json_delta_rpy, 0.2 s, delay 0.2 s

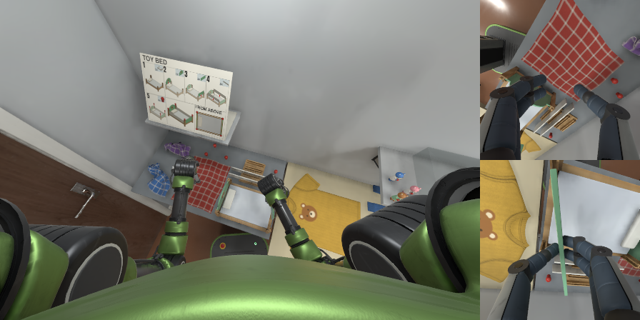R 328 -189 170, 1 8 -100, 9 99 8, 0, tips 0 -8 145, 12 10 147, -12 10 147. L 464 208 234, 0 0 -100, 97 22 0, 42, tips 0 30 145, 12 -29 147, -12 -29 147. Base. Camera 97 -4 1066, 47 -3 -88, -6 -100 0

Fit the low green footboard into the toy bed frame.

{"right": {"position": {"x": -12.5, "y": -3.9, "z": -1.9}, "rotation": {"roll": 0.3, "pitch": -0.1, "yaw": -4.7}}, "left": {"position": {"x": -0.1, "y": -0.1, "z": 0.3}}}
